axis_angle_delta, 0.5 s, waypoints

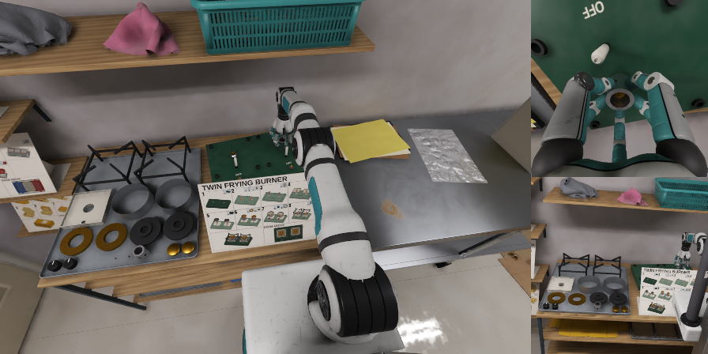R 808 -18 98, 0 0 -100, 89 45 0, 34, tips 0 -25 146, 25 -8 146, 15 21 146, -14 20 146, -23 -7 146. Base. Camera 17 177 896, 59 -8 -81, -14 -99 0

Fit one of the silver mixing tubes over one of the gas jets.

position: 0.0 0.0 0.0; rotation: 0.26 0.96 -0.11 0.1; gripper: 5.0; thumb: 0.0 -0.8 0.0; index: 0.7 -0.2 0.0; middle: 0.5 0.6 0.0; ring: -0.5 0.7 0.0; little: -0.9 -0.3 0.0
base: 0.0 0.0 0.0
